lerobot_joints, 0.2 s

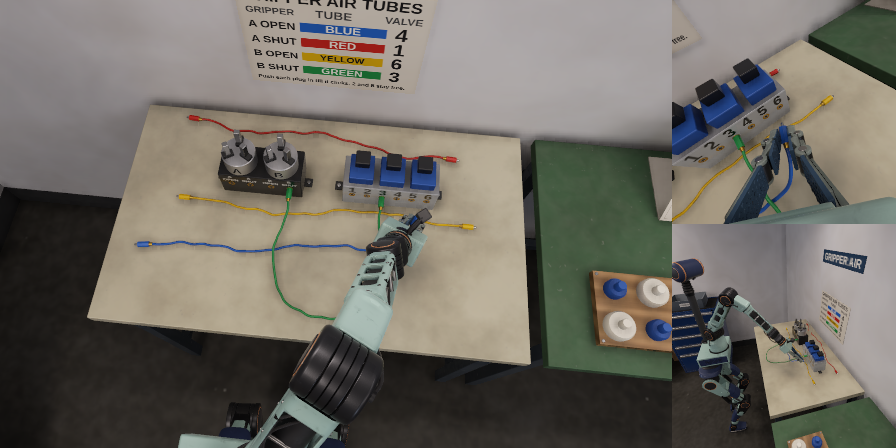R joints 39 32 17 112 51 -7 122, 611 -276 101, 61 -28 -74, -40 -92 1, 13. Torso joints 355. Base. Camera 141 -130 1186, 38 3 -92, 11 -99 1
{"j1.pos": 39.4, "j2.pos": 31.5, "j3.pos": 16.5, "j4.pos": 111.5, "j5.pos": 50.6, "j6.pos": -7.2, "j7.pos": 122.5, "grip.pos": 10, "t1.pos": 355.4, "forward.pos": 0.0, "left.pos": 0.0, "turn_left.pos": 0.0}

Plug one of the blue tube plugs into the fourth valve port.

{"j1.pos": 50.9, "j2.pos": 34.0, "j3.pos": 28.2, "j4.pos": 111.9, "j5.pos": 40.0, "j6.pos": -5.0, "j7.pos": 120.2, "grip.pos": 0, "t1.pos": 355.4, "forward.pos": 0.0, "left.pos": 0.0, "turn_left.pos": 0.0}
